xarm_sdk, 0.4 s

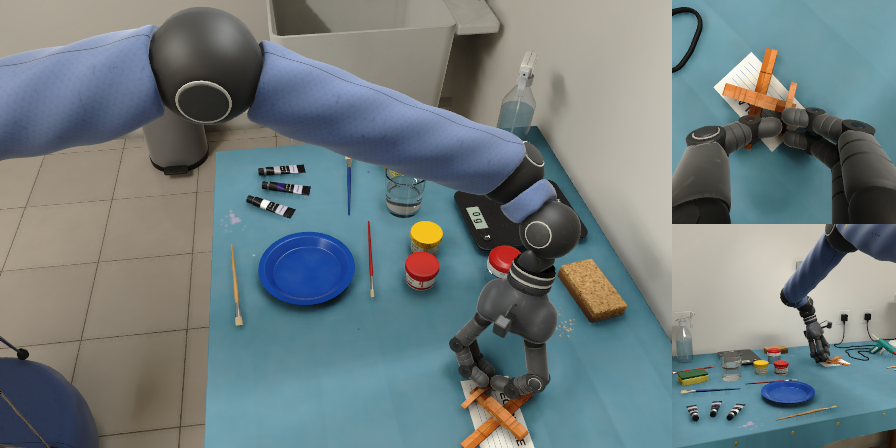R 575 -1005 18, -39 -4 -92, 2 100 -5, 0, tips 0 -14 159, 15 7 159, -15 10 160. Camera 77 -1113 817, 55 44 -71, 62 -79 -1
arm.set_servo_cartesian([575.0, -1005.3, 18.3, -176.9, -22.8, 177.5])
arm.set_gripper_position(0)
arm.move_thumb(0.0, -13.9, 158.7)
arm.move_index(15.2, 6.6, 158.8)
arm.move_middle(-15.2, 9.9, 160.1)

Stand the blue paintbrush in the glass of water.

arm.set_servo_cartesian([575.0, -1005.2, 18.4, -176.9, -22.8, 177.5])
arm.set_gripper_position(96)
arm.move_thumb(0.0, -20.6, 158.6)
arm.move_index(15.2, 18.8, 159.8)
arm.move_middle(-15.2, 19.2, 160.1)
